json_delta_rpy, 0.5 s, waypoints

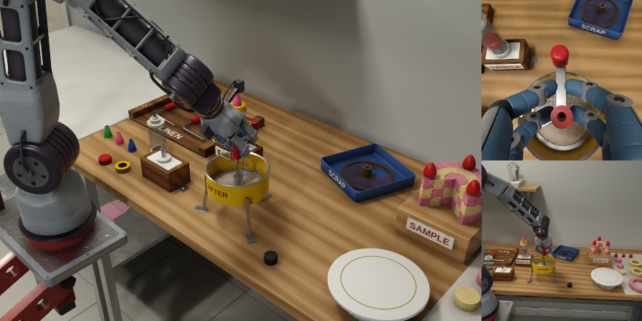R 646 -257 197, 57 2 -82, 2 -100 -1, 6, tips 18 -11 145, 18 11 145, -18 15 146, -18 -15 146. Camera -123 -1047 853, 59 61 -54, 71 -71 -2

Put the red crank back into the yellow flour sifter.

{"arm": {"position": {"x": 0.0, "y": -0.2, "z": -8.3}, "rotation": {"roll": -0.1, "pitch": 0.0, "yaw": 0.0}, "grip": 0.00, "thumb": {"thumb_x": 0.1, "thumb_y": 14.5, "thumb_z": -7.2}, "index": {"index_x": 0.0, "index_y": -21.6, "index_z": -11.1}, "middle": {"middle_x": 0.0, "middle_y": -26.6, "middle_z": -13.3}, "ring": {"ring_x": 0.0, "ring_y": 26.5, "ring_z": -13.3}}}
